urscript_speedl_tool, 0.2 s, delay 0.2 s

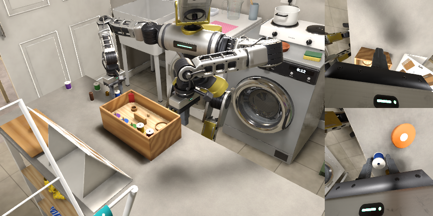R -278 825 1257, 0 100 0, -69 0 -72, 39. L 50 650 793, 0 100 0, -69 -1 -72, 0. Base. Camera 852, -3 59 80, 100 5 0

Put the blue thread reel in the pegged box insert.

speedl(in_tool([-0.003, -0.002, 0.007, 0.00, 0.00, 0.00]), a=5) # right
rq_move(164) # right
speedl(in_tool([0.000, 0.000, 0.000, 0.00, 0.00, 0.00]), a=5) # left
rq_move(255) # left
set_base([0.000, 0.000, 0.00])
